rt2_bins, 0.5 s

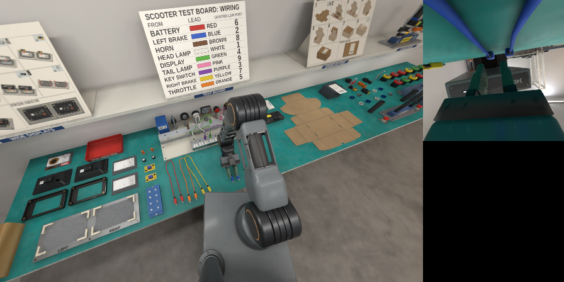R 299 54 841, -79 -22 -57, 27 -96 -1, 27. Base. Head 0 55. Camera 12 166 1559, 57 0 -82, 0 -100 0

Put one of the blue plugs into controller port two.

0 128 128 114 128 127 128 255 128 128 128 128 128
